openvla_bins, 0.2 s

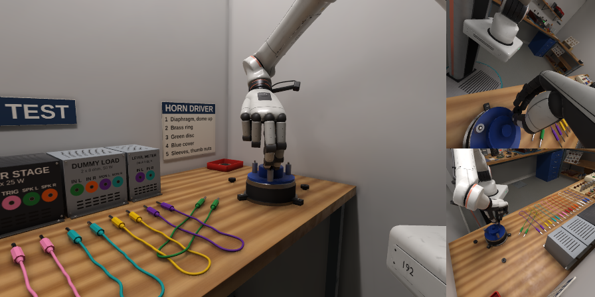R 124 31 644, 0 99 14, -3 13 -99, 17, tips 20 47 177, 34 84 178, 9 85 178, -14 61 80, -31 59 72. Base. Camera 1038, 0 -99 -14

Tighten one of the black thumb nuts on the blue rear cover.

128 128 127 129 70 120 35 127 123 129 128 131 129 128 131 128 128 128 128 128 128 128 128 128 128
